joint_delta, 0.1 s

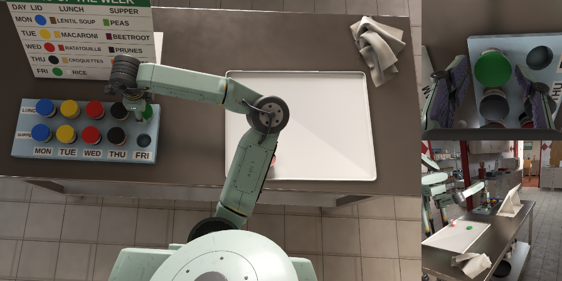R joints 25 107 -76 106 -70 98 -3, 615 239 87, 0 0 -100, -100 3 0, 66. Torso joints 617. Base. Camera 236 6 1129, 27 2 -96, 6 -100 -1

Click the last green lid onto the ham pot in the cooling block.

R544502529510514521476500 T501 B500500500
